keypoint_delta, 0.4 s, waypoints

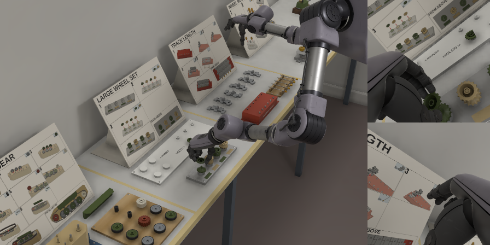R 247 1035 2372, -18 94 29, -56 -34 76, 96, tips 15 -12 123, 26 105 124, 5 106 125, -16 106 122, -40 102 103. L 71 1199 1617, -3 100 2, 86 4 -51, 27, tips 15 -25 125, 22 -67 125, 5 -68 126, -12 -42 56, -28 -39 51. Base. Camera 1274, 0 54 84, 100 -1 0

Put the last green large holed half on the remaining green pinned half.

R500499501500500499500500499 L502508494487499507513501493t501485497i499507499m500509497r500501501l500501501 B500500500
